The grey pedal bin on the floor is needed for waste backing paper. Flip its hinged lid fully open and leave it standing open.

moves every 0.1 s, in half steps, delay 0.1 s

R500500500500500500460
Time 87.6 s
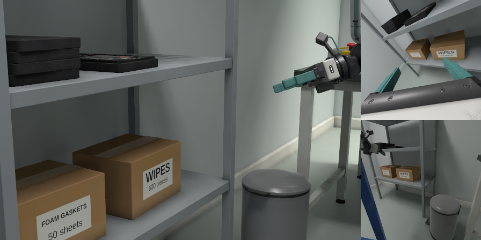C511 R559534542405531493501523597110

R496506511497504497460
R492516528495510491460
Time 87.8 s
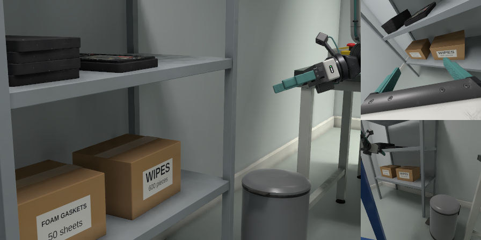C511 R559534543405532494502524597110

R490528547494518487500
R487538563492524481460
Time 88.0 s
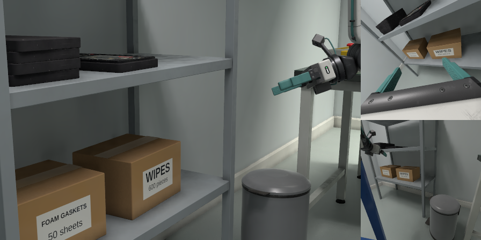C511 R558537548407536499510526596075

R487546573488528479460
R493550576486528480460
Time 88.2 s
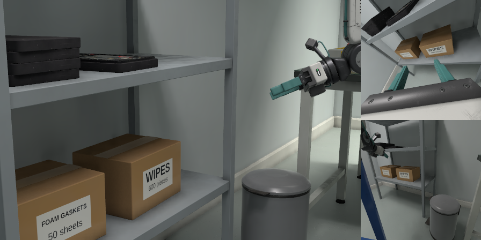C511 R556542557410544507522529593037

R498554577489530481463
R501554577489530481500
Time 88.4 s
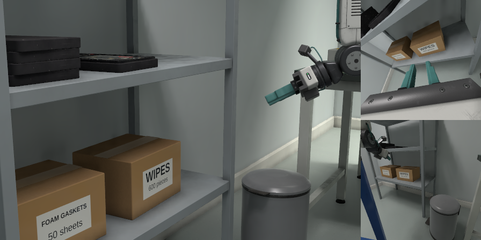C511 R556549565415551515534531588000

R505558579488530482500
R511562582489532483500
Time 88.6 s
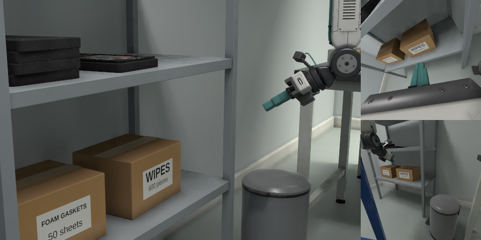C511 R556555574421557522546533582000

R514564582489532483500
R516568583489532483500
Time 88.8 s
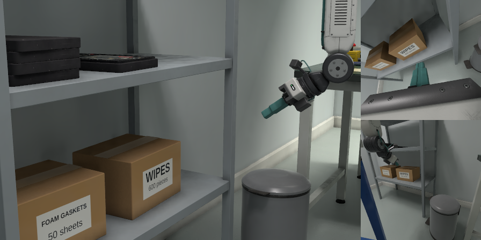C511 R558562583428563528558533574000

R521572581490532485500
R524574579491532486500
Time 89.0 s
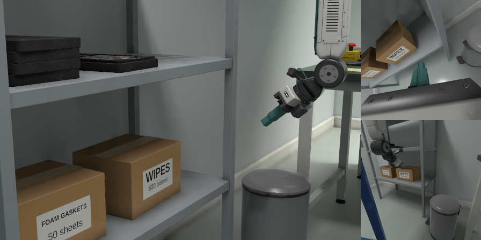C511 R560571593435568534569532565000

R524576576493532488500
R523578575494532489500
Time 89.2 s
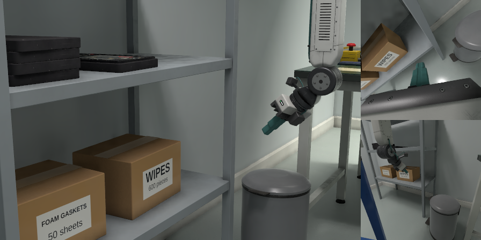C511 R563579601443572539578531555000

R522580573495534491500
R521582569495534494500
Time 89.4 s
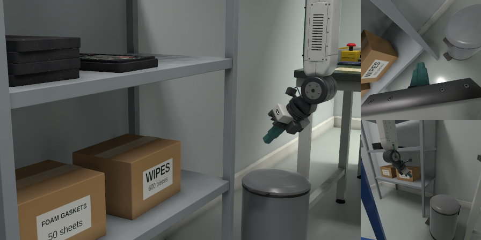C511 R565588610451575544585529544000

R517584564496536495500
R511582561497536497500
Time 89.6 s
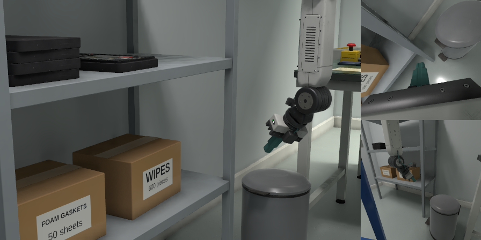C511 R567598617459577549591528531000

R506580557498536501500
R503574554501538504500
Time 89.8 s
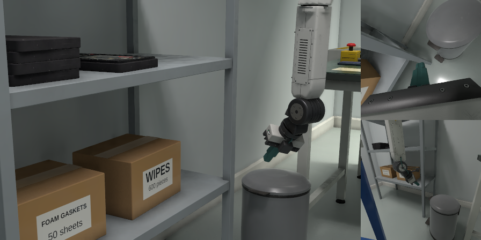C511 R568607624466577554594529518000

R498568551501538504500
R491560549501536507500
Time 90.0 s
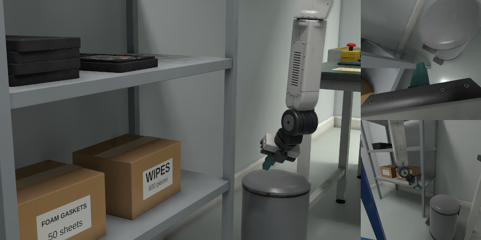C511 R567615629473576559595531504000

R490548542501530507500
R493534529501520507500
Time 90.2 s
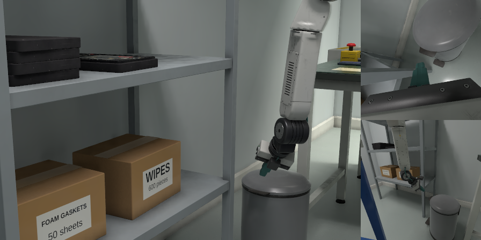C511 R566621634478576562594533492000

R496518517501512504500
hold
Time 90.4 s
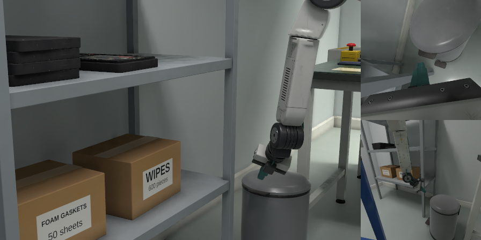C511 R566623636480575563593535488000

hold
hold
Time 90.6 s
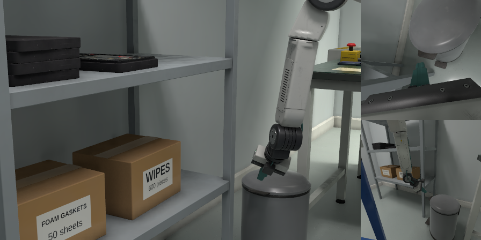C511 R566623636480575563593535488000

hold
R493528501500502503500
R487560503499506506500
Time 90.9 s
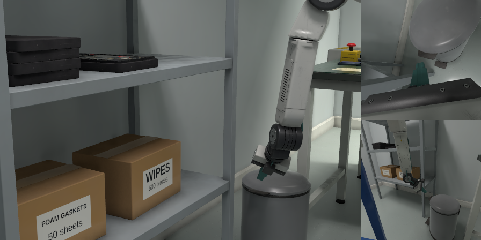C511 R565624636480575563593535487000

R485580510499506508500
R484586518500504510500
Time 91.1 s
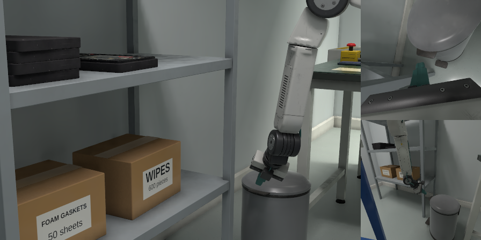C511 R564632637480575563591538485000

R492580522502502509500
R501564523
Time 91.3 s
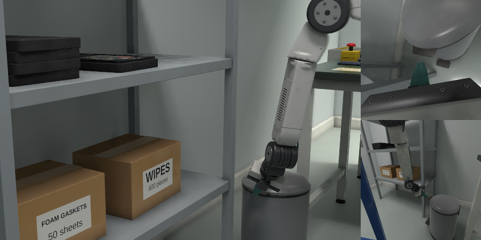C511 R562642639478574564590541483000

R508536522
R511512519500498497500
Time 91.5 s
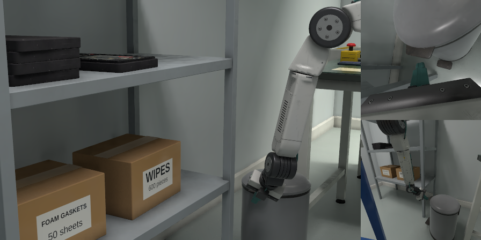C511 R563648642478573564589542484000

R509492514501496494500
R508482506501494494500
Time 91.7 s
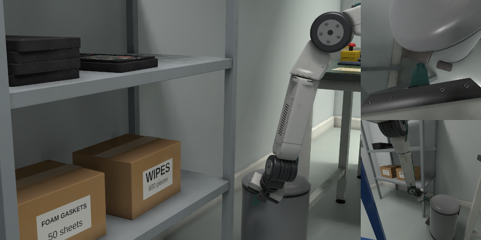C511 R564648644478573564590541485000

R504468505
R501454504499498496500
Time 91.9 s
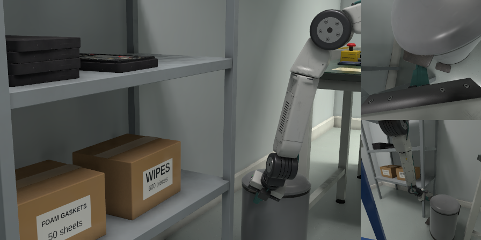C511 R564646645478574564591539487000

R502438506499496493500
R506424511499494493500
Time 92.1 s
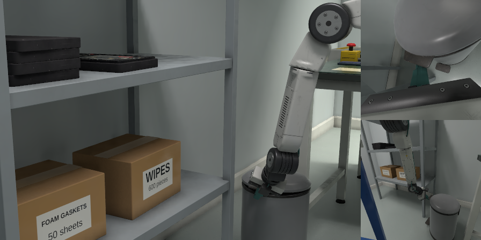C511 R565640645479574563592537488000

R511414517496494493500
R516406523495494494500
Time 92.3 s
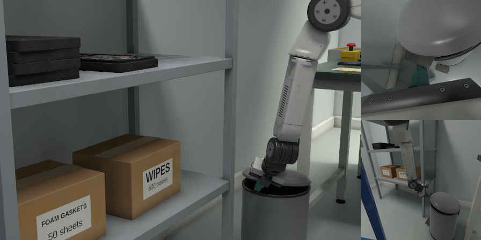C511 R566631646479575562593535490000

R524404532492498496500
R529406541489506499500
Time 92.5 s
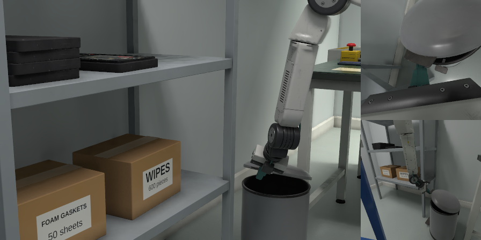C511 R568621648479577560594533491000

R534410547488514505500
R542414554489520509500
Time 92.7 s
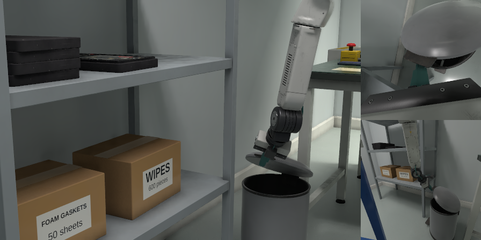C511 R571611653481580557594533486000

R548420561492526509500
R550426567495530509500
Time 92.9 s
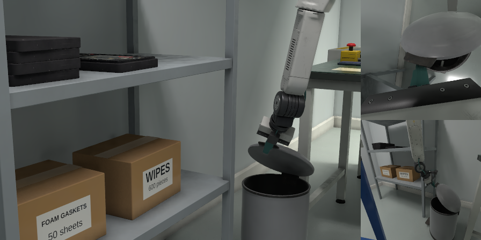C511 R576601659482581556591535477000

R554436572498530510500
R560448575502530509500
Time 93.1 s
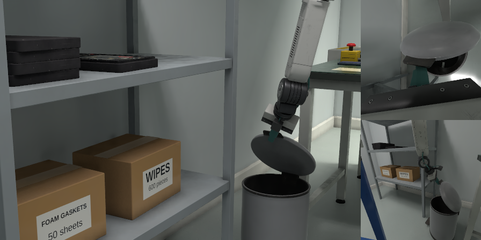C511 R581594667486582556586538466000

R558460574506530508500
R554470572508528506500
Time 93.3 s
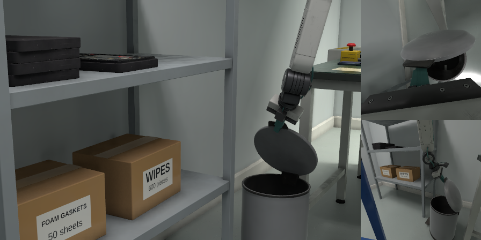C511 R588588675490580559580542457000

R552476569511526504500
R552480566514526501500
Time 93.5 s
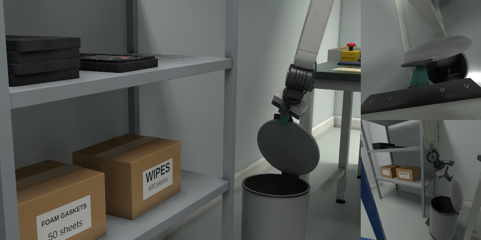C511 R594585683494578562574545450000

R546488558516522500500
R538494549514516499500
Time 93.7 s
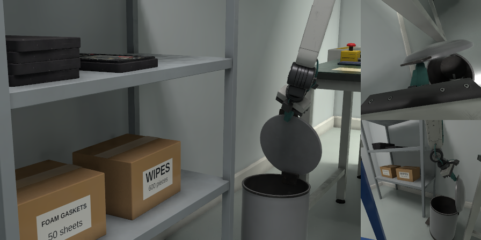C511 R600583690500575566569548446000

R530498540512512498500
R524498532510510497500
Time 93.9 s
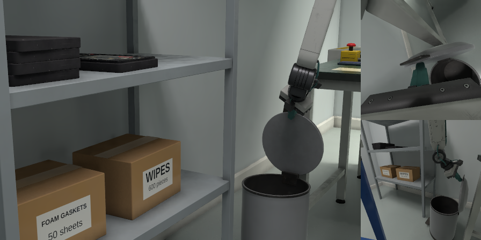C511 R604583695504571570566550445000

R518500522507506496500
R511502514504504499500
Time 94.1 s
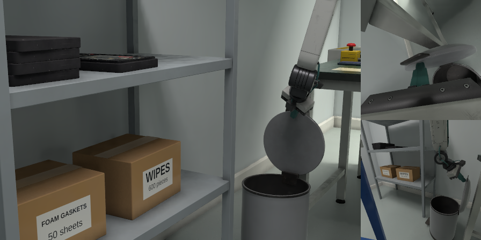C511 R606583699507569572565552444000

R506500508
hold
